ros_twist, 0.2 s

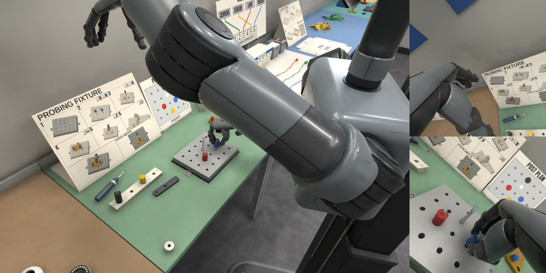R 361 -319 68, 7 -2 -100, 95 -30 8, 13, tips 17 31 123, 25 62 125, 6 60 124, -14 43 57. L 601 -83 533, 0 0 -100, -100 0 0, 96, tips 17 13 122, 29 -106 123, 6 -107 125, -18 -107 121. Base. Camera 253 535 783, 14 -77 -63, -97 -22 4

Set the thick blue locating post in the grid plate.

right_twist: {linear: {x: 0.007, y: -0.002, z: -0.012}, angular: {x: 0.09, y: 0.11, z: 0.00}}
right_gripper: {position: 0.000}
right_thumb: {thumb_x: 0.000, thumb_y: 0.000, thumb_z: 0.000}
right_index: {index_x: 0.000, index_y: 0.000, index_z: 0.000}
right_middle: {middle_x: 0.000, middle_y: 0.000, middle_z: 0.000}
right_ring: {ring_x: 0.000, ring_y: 0.000, ring_z: 0.000}
left_twist: {linear: {x: 0.000, y: 0.000, z: 0.000}, angular: {x: 0.00, y: 0.00, z: 0.00}}
left_gripper: {position: 0.096}
left_thumb: {thumb_x: 0.000, thumb_y: 0.000, thumb_z: 0.000}
left_index: {index_x: 0.000, index_y: 0.000, index_z: 0.000}
left_middle: {middle_x: 0.000, middle_y: 0.000, middle_z: 0.000}
left_ring: {ring_x: 0.000, ring_y: 0.000, ring_z: 0.000}
cmd_vel: {linear: {x: 0.000, y: 0.000}, angular: {z: 0.00}}
